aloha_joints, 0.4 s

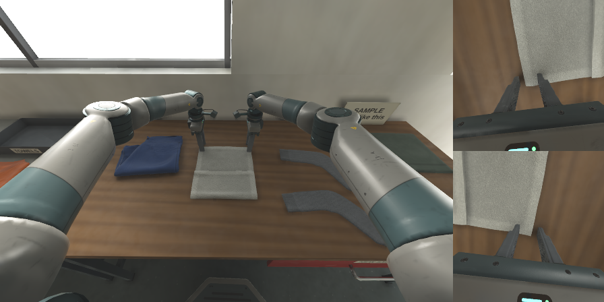R joints 81 8 -99 44 -85 77 -57, 769 -92 822, -5 4 -100, 100 3 -5, 42. L joints 82 16 -102 51 -83 75 -55, 764 151 822, -5 -6 -100, -100 -2 5, 42. Torso joints 716. Base. Head 2 46. Camera 138 3 1442, 69 2 -72, 4 -100 0
[1.440, 0.278, -1.773, 0.885, -1.442, 1.311, -0.959, 0.33, 1.417, 0.146, -1.725, 0.766, -1.483, 1.352, -0.987, 0.33, 0.716, 0.000, 0.000, 0.000, 0.035, 0.803]

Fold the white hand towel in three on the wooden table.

[1.431, 0.276, -1.774, 0.880, -1.445, 1.303, -0.961, 0.33, 1.408, 0.142, -1.727, 0.755, -1.485, 1.345, -0.992, 0.33, 0.716, 0.000, 0.000, 0.000, 0.038, 0.804]
